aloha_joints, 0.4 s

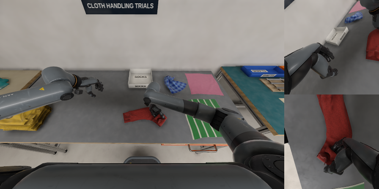R joints 41 35 -63 101 59 -104 22, 410 -124 841, -58 -58 -57, 40 40 -82, 50, tips 17 10 124, 26 79 125, 6 74 124, -16 81 122. L joints 8 97 -23 134 67 -40 29, 493 275 1010, 1 0 -100, -89 45 -1, 36, tips 17 -21 123, 26 -73 125, 6 -73 125, -15 -73 121. Torso joints 709. Base. Head 0 52. Camera 124 0 1457, 62 0 -79, 0 -100 0
[0.148, 1.693, -0.407, 2.337, 1.162, -0.692, 0.501, 0.38, 0.017, -0.021, 0.123, 0.026, -0.073, 0.125, 0.006, -0.073, 0.125, -0.015, -0.073, 0.121, 0.722, 0.616, -1.106, 1.760, 1.030, -1.813, 0.389, 0.52, 0.017, 0.010, 0.124, 0.026, 0.079, 0.125, 0.006, 0.074, 0.124, -0.016, 0.081, 0.122, 0.709, 0.000, 0.000, 0.000, -0.002, 0.908]

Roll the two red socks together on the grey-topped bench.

[0.156, 1.685, -0.411, 2.333, 1.165, -0.699, 0.495, 0.38, 0.017, -0.021, 0.123, 0.026, -0.073, 0.125, 0.006, -0.073, 0.125, -0.015, -0.074, 0.121, 0.730, 0.607, -1.103, 1.747, 1.034, -1.807, 0.384, 0.71, 0.017, 0.008, 0.123, 0.028, 0.089, 0.124, 0.006, 0.097, 0.124, -0.017, 0.087, 0.121, 0.708, 0.000, 0.000, 0.000, 0.000, 0.908]
